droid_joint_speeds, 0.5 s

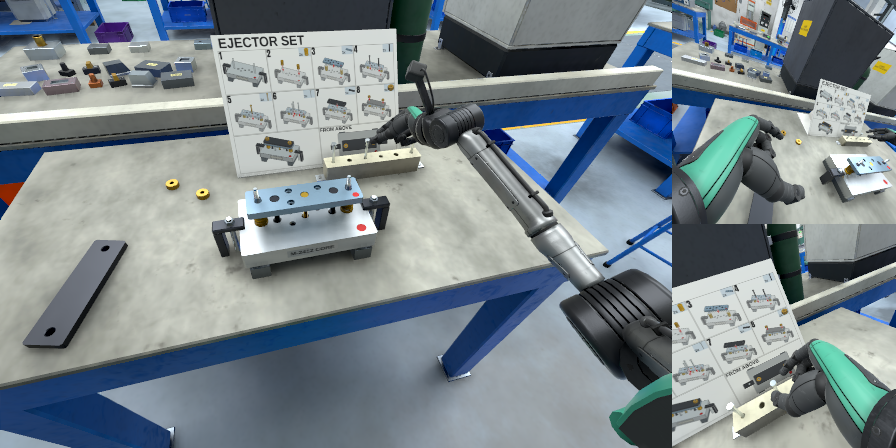R joints 42 37 -21 86 31 -50 77, 704 -282 118, 50 56 -66, 74 -67 -1, 15, tips 15 26 125, 15 68 126, 6 43 74, -10 40 66, -21 39 60. L joints 84 92 -80 101 142 -40 7, 518 327 231, 6 -84 -54, -100 -8 0, 54, tips 15 0 124, 15 -93 126, 6 -44 74, -10 -40 66, -22 -39 60. Torso joints 228. Base. Head -15 39. Camera 144 -22 478, 65 -20 -73, -26 -97 4

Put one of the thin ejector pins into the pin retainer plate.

[0.00, -0.02, 0.01, -0.02, -0.04, 0.00, 0.04, 0.85, 0.000, 0.000, 0.000, 0.000, 0.000, 0.000, 0.000, 0.000, 0.000, 0.000, 0.000, 0.000, 0.000, 0.000, 0.000, 0.00, 0.00, 0.00, 0.00, 0.00, 0.00, 0.00, 0.44, 0.000, 0.000, 0.000, 0.000, 0.000, 0.000, 0.000, 0.000, 0.000, 0.000, 0.000, 0.000, 0.000, 0.000, 0.000, 0.000, 0.000, 0.000, 0.000, 0.00, 0.00]
